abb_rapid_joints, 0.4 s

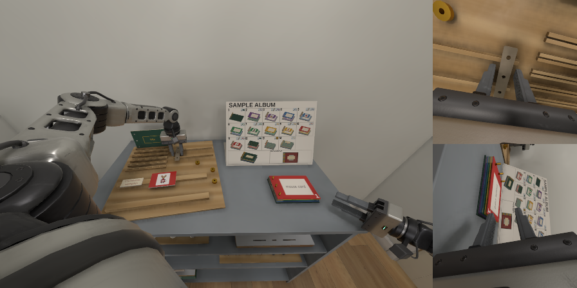R joints 70 23 -121 35 25 72 135, 570 -101 71, 12 98 -15, -14 17 98, 36. L joints 85 71 -112 65 100 -66 39, 423 549 33, 0 0 -100, -71 70 0, 34. Torso joints 471. Base. Camera 108 53 508, 63 49 -60, 62 -79 0
T_ROB_R: MoveAbsJ [70.0,23.1,-120.9,34.5,25.2,72.2,135.2], vmax, fine, tool0;
T_ROB_R: g_MoveTo 36.3;
T_ROB_L: MoveAbsJ [85.3,70.6,-111.9,65.5,100.0,-65.6,38.5], vmax, fine, tool0;
T_ROB_L: g_MoveTo 34.0;
Set_torso [471.3];
Set_base [0.0,0.0,0.0];

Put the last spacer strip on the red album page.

T_ROB_L: MoveAbsJ [85.1,70.6,-111.9,65.4,100.0,-65.5,38.5], vmax, fine, tool0;
T_ROB_L: g_MoveTo 19.0;
